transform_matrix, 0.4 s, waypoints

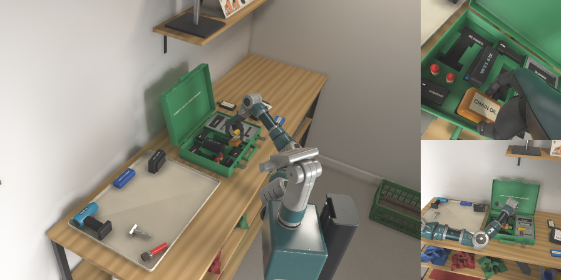R 192 -724 128, -22 22 -95, 85 -43 -30, 42, tips 14 15 124, 24 71 125, 6 72 125, -10 43 56, -22 41 51. Base. Camera 306 760 1284, 0 -78 -62, -100 -6 7
matrix: 0.476 0.852 -0.220 0.192 0.875 -0.432 0.220 -0.724 0.092 -0.297 -0.951 0.128; gripper: 0.042; thumb: 0.014 0.015 0.124; index: 0.024 0.071 0.125; middle: 0.006 0.072 0.125; ring: -0.010 0.043 0.056; little: -0.022 0.041 0.051
base: 0.000 0.000 0.000

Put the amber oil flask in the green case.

matrix: 0.458 0.859 -0.230 0.188 0.884 -0.415 0.213 -0.730 0.088 -0.301 -0.950 0.125; gripper: 0.027; thumb: 0.018 0.048 0.116; index: 0.022 0.056 0.121; middle: 0.005 0.055 0.120; ring: -0.011 0.043 0.056; little: -0.021 0.041 0.051
